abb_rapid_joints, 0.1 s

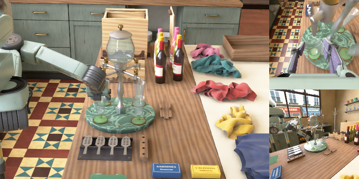R joints -109 107 88 137 120 101 -116, 478 392 137, 0 74 -67, 100 0 0, 56. Torso joints 618. Base. Camera 631 -1104 858, 0 91 -42, 100 1 2
MoveAbsJ [-109.4,107.0,88.3,136.8,119.7,101.3,-116.3], vmax, fine, tool0;
g_MoveTo 56.1;
Set_torso [618.5];
Set_base [0.0,0.0,0.0];

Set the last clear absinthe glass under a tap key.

MoveAbsJ [-109.3,106.8,88.9,137.0,120.3,101.2,-116.7], vmax, fine, tool0;
g_MoveTo 52.9;
Set_base [0.0,0.2,0.0];
